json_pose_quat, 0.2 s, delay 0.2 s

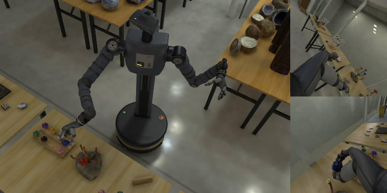R 742 -382 245, 77 -5 -63, -3 -100 5, 36, tips 15 20 124, 24 71 125, 6 73 125, -10 43 56, -22 41 51. L 320 465 405, 69 -70 -18, -70 -71 4, 96, tips 15 12 123, 21 -106 124, 4 -106 125, -13 -107 122, -28 -104 102. Base. Camera 1415 115 1618, -62 -4 -78, -13 99 5
{"right": {"position": [0.742, -0.382, 0.245], "rotation": [0.028, 0.904, -0.004, 0.427], "gripper": 0.036, "thumb": [0.015, 0.020, 0.124], "index": [0.024, 0.071, 0.125], "middle": [0.006, 0.073, 0.125], "ring": [-0.010, 0.043, 0.056], "little": [-0.022, 0.041, 0.051]}, "left": {"position": [0.320, 0.465, 0.405], "rotation": [0.258, 0.715, -0.281, 0.586], "gripper": 0.096, "thumb": [0.015, 0.012, 0.123], "index": [0.021, -0.106, 0.124], "middle": [0.004, -0.106, 0.125], "ring": [-0.013, -0.107, 0.122], "little": [-0.028, -0.104, 0.102]}, "base": [0.000, 0.000, 0.000]}

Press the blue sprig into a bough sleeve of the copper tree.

{"right": {"position": [0.753, -0.375, 0.258], "rotation": [0.020, 0.904, 0.012, 0.427], "gripper": 0.021, "thumb": [0.016, 0.034, 0.122], "index": [0.023, 0.065, 0.124], "middle": [0.006, 0.065, 0.123], "ring": [-0.010, 0.042, 0.056]}, "left": {"position": [0.320, 0.466, 0.405]}}
